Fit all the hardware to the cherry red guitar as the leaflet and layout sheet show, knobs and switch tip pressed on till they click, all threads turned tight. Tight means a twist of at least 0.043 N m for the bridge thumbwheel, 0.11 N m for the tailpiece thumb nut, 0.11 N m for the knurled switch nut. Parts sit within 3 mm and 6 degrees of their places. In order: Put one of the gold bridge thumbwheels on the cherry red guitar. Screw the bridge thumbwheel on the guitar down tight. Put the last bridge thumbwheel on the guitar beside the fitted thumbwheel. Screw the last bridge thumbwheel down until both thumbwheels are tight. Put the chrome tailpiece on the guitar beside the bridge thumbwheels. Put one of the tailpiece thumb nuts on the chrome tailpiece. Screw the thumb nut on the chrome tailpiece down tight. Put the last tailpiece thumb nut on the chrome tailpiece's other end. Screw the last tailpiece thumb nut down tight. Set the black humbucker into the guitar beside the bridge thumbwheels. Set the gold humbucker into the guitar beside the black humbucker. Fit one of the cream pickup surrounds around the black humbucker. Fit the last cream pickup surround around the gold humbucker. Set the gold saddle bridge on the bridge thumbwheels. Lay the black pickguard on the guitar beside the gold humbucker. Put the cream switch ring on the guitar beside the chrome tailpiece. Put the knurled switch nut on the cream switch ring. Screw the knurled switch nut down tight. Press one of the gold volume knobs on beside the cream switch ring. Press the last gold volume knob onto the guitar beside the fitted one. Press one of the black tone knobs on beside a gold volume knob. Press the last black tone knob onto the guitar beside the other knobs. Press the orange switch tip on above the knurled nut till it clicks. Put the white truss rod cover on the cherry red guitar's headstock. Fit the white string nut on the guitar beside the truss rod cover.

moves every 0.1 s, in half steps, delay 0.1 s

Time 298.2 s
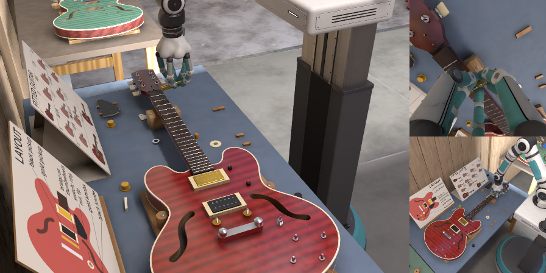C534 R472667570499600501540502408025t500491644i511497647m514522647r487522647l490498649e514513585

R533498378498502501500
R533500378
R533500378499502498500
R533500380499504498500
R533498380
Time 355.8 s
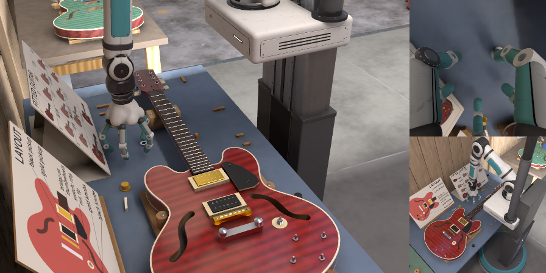C534 R438693525500600500555500416090t500447646i550484647m531543647r469543646l450483646e460531535

R504470503t500505500i495501500m497496500r503496500l505502500
R508466507500498500500t500508500i492502500m495493500r505493500l508503500
R511470512500496500500t500510500i490504500m493491500r506491500l511503500
R513476518500494500500t500511500i489504500m493490500r507490500l511504500
R518484522500494500500t500512500i488504500m493490500r507490500l511504500
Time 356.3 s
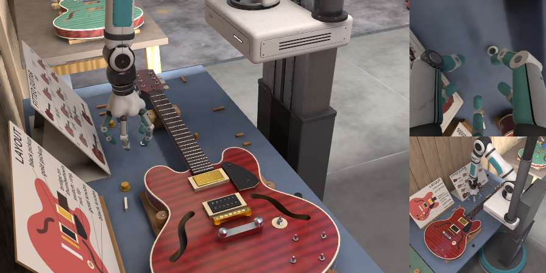C534 R439686526500600500556500417072t500456646i542486647m526535647r474536647l458486647e463526537

R520490526500494500500t500512500i488504500m493490500r507490500l511504500
R522496527500492500500t500512500i488504500m493490500r507490500l511504500
R522500527500492500500t500511500i488504500m493491500r507490500l512503500
R520504526500494500500t500504499i493502498m496494498r504495498l506502498
R517510520t500513494i481506490m488484490r511484491l519506491
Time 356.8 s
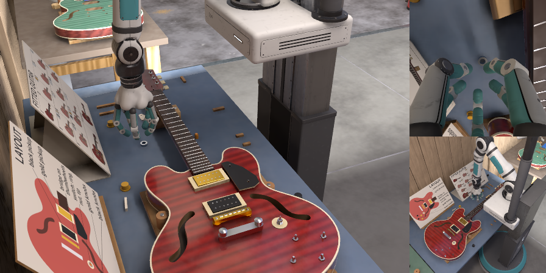C534 R445685533500600500562500421038t500474647i526492647m516522647r484522647l474492647e464523540

R512516514500498500500t500502500i498501500m498498500r501498500l501500500
R509512509t500503499i496501499m497496499r502497499l504501499
Rt500509496i487504494m492489494r508489494l512504494
Rt500497502i503499502m502502502r498503502l497499502
Rt500505498i493502497m496494496r504494497l507502497
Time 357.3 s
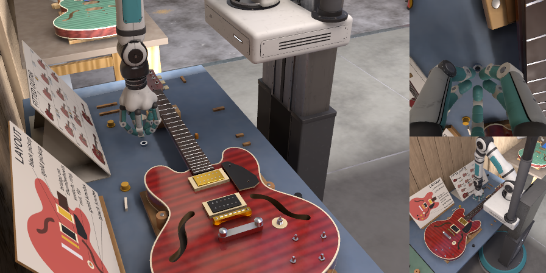C534 R447688535500600500563500422013t500483642i512496641m507510642r492511642l486495641e462525541

R501500502t500492504i511497505m507510505r494509505l490497505
R501508502l493498503
R501516502i509497504r495507504
R499522503
R499526503m501501501
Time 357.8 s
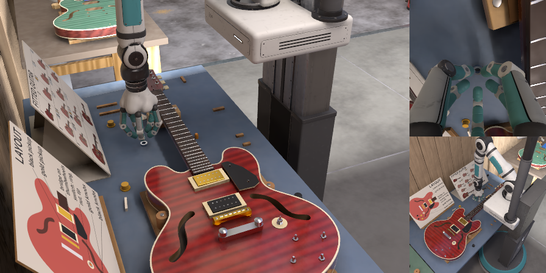C534 R447690535500600500563500422030t500477646i521493646m513518646r487518646l478493646e461526541

R501528502
R504528503
R501522502l500500501
R501516502
R501508502
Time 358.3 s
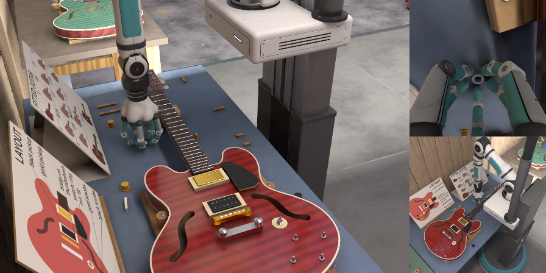C534 R446697535500600500563500422031t500476646i522493647m514519647r486519647l477493646e457533539

hold
hold
Rt500503500i497501500m498497500r502497500l503501500
Rt500506500i494502500m496495500r504495500l507502500
Rt500510500i491503500m497496500r503496500
Rt500505500i495502500m497496500r503496500
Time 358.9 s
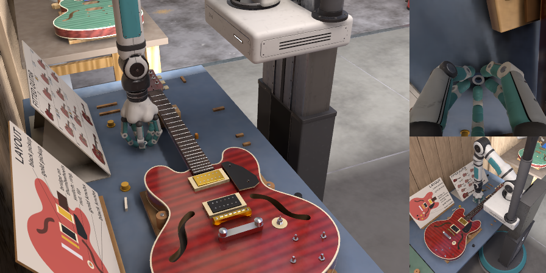C534 R446697535500600500563500422024t500480646i519494647m512516647r488516647l481494647e457534539

Rt500505500i495502500m497496500r503496500l505502500
Rt500501500i499500500m498498500r500499500l502501500
Rt500503498i497501498m499498498r502498498l502501498
Rt500502498r502498498
hold
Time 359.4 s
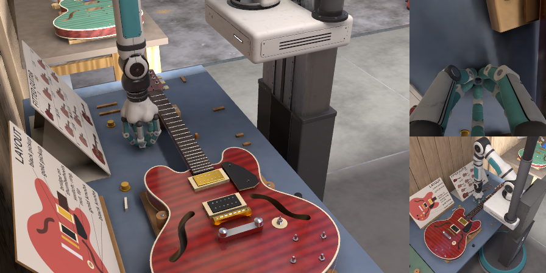C534 R446697535500600500563500422018t500485646i515495647m510514646r489514647l484495646e457533539

Rl502500499
hold
hold
R504486503
R503464501
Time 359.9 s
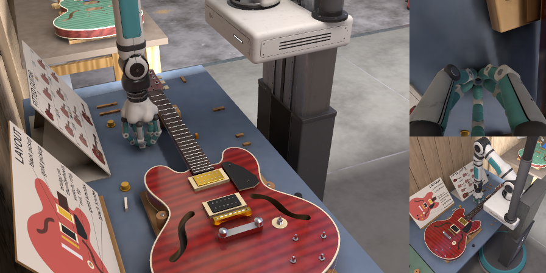C534 R446697535500600500563500422018t500485646i515495646m510514646r490514646l484495646e457534539

R510436493500494500500
R520416481500484500500
R539416458500470500500
R556428434500460500500
R570448417500450500500
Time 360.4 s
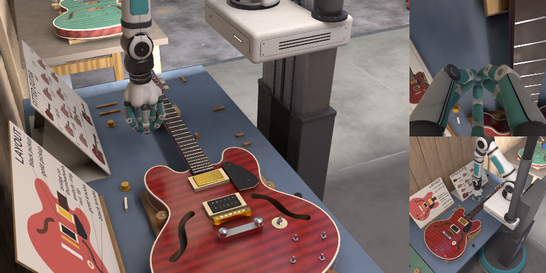C534 R452680528500600500574500433018t500485646i515495646m510514646r490515646l484495646e469519539

R576464410500444500500
R577476409499440498500
R579484408499440498500
R579492408499440498500
R580496406499440498500
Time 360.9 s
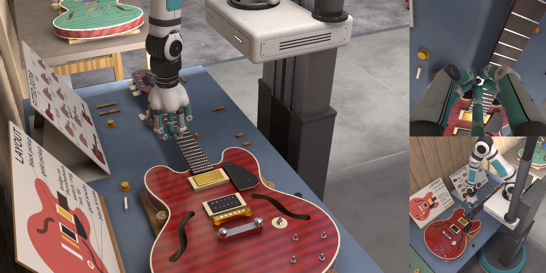C534 R473672504499600501598501479018t500485646i515495646m510514646r490515646l484495646e488511525

R580498406499438498500
R580498406499438498500
R581500408499440498500
R580500406497440499500
R580500406497440499500
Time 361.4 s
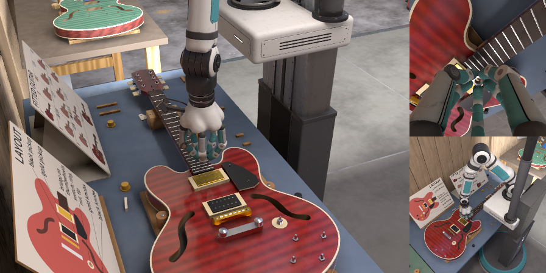C534 R494672480499600501594501534018t500485646i515495646m510514646r490515646l484495646e505512512

R580500406499440498500
R578502407499440498500
R578500407499440498500
R578502407499442498500
R578502407499448498500
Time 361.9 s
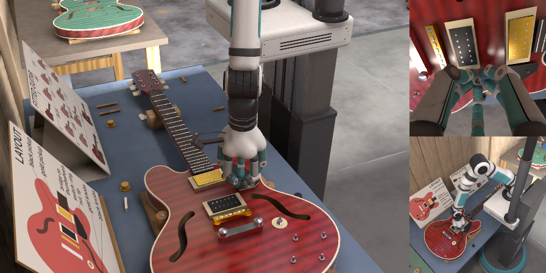C534 R515672455499600500562500578018t500485646i515495646m510514646r490515646l484495646e520517502

R573504414499460498500r502497498
R564506423499470498500
R548510444499482498500
R530510467497492499500
R513506487
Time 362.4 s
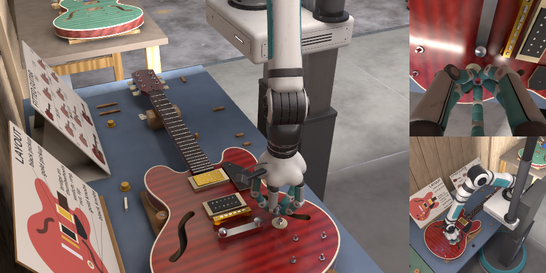C534 R532674435500600501537499593018t500485646i515495646m510514646r490514646l484495646e530527494

hold
hold
R499500503
hold
R499504503
